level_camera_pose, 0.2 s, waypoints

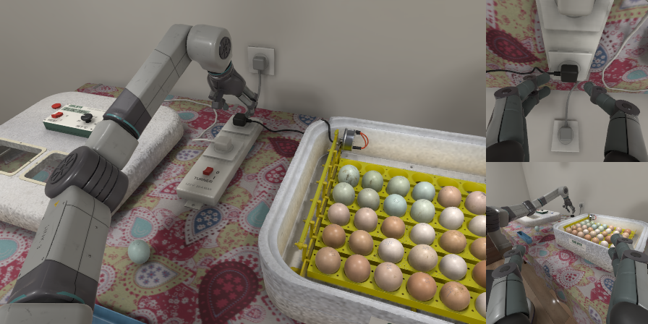R 264 361 -7, -38 12 92, 92 -1 39, 126, tips 0 -75 146, 12 74 147, -12 74 147. L -43 490 851, 17 89 42, -93 0 38, 52, tips 0 35 145, 12 -34 147, -12 -34 147. Camera 598, -3 62 78, 100 5 0
R566590248462512592592499539126t500500500i500500500m500500500 L489623463517589542407500538052t500500500i500500500m500500500

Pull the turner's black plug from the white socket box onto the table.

R566590248462512592592498539126 L489625464517589542407500538051t500501501
